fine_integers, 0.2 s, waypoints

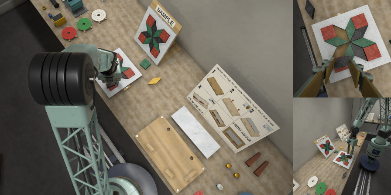R 566 -384 94, 18 -2 -98, -47 -88 -6, 50. Base. Camera 23 -239 1272, 27 -19 -94, -61 -79 -1
56644,-38447,9354,-30136,7631,-2785,4975,0,0,0

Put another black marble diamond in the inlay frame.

56735,-38490,9454,-29608,10036,-1849,4974,7,8,-3
